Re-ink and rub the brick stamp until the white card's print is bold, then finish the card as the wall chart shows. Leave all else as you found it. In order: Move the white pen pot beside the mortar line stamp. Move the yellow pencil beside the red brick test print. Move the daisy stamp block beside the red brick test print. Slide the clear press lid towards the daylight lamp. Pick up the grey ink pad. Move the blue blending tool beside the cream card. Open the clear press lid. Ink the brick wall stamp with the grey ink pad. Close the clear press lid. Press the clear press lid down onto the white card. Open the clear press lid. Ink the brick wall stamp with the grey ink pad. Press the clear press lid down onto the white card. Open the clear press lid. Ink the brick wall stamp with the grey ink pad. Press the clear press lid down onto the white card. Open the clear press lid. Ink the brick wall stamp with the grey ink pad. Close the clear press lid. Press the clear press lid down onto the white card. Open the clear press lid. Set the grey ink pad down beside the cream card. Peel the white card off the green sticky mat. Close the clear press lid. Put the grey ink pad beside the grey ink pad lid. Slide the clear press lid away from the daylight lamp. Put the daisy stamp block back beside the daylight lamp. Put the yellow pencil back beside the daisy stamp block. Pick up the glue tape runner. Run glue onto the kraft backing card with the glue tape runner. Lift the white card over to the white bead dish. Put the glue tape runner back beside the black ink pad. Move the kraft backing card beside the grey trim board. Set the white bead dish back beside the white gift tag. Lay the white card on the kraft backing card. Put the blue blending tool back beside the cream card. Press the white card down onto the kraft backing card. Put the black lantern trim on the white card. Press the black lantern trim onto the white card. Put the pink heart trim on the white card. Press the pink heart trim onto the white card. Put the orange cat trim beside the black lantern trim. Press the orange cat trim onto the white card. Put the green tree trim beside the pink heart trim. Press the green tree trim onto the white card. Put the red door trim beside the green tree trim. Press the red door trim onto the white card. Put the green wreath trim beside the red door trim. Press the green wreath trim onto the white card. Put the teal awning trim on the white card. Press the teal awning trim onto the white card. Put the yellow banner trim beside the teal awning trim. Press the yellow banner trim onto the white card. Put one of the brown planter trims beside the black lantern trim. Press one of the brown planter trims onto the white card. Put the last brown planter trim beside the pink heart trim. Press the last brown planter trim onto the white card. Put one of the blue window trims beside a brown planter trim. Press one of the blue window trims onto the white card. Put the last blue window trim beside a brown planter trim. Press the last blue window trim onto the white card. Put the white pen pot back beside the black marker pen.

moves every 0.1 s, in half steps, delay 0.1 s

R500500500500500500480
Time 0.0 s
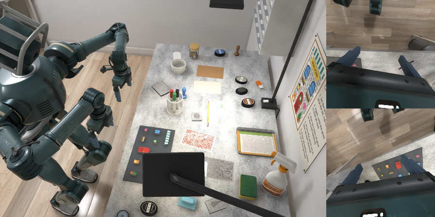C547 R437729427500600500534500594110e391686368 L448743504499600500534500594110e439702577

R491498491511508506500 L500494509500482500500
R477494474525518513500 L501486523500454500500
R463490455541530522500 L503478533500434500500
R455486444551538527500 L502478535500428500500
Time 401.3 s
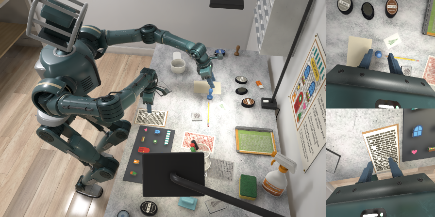C547 R480758492500600501487501401044e450686425 L562746522541591493482500402043e479701571

hold
L498526499
L498550499
L497560501
L497552501498500499500
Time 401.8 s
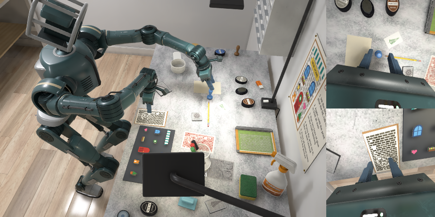C547 R480758492500600501487501401044e450686425 L561753522541591493482500402043e479705572

L500546500
L500540500
L500524500
hold
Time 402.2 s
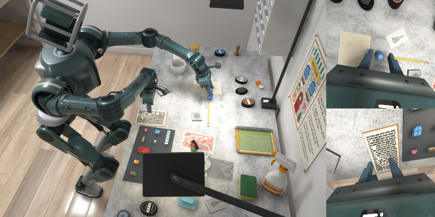C547 R480758492500600501487501401044e450686425 L561762522542591492482500402043e479709573

hold
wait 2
L500500500500498500496
hold
L500500500500500500496
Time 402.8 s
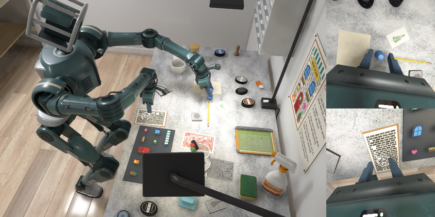C547 R480758492501600501487501401044e450686425 L561763522542591493483500401039e479709573

hold
L500500500500500500496
hold
L500500500500500500496
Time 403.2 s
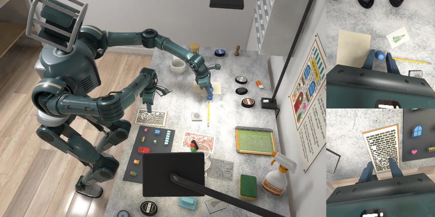C547 R480758492501600501487501401044e450686425 L561763522542591493483500401031e479709573

hold
L500500500500500500496
hold
L500500500500500500496
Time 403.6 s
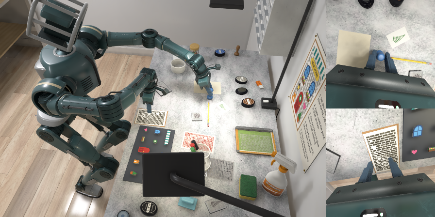C547 R480758492500600501487501401044e450686425 L561763522542591493483500401023e479709573

hold
L500500500500500500496
hold
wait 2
L498480499
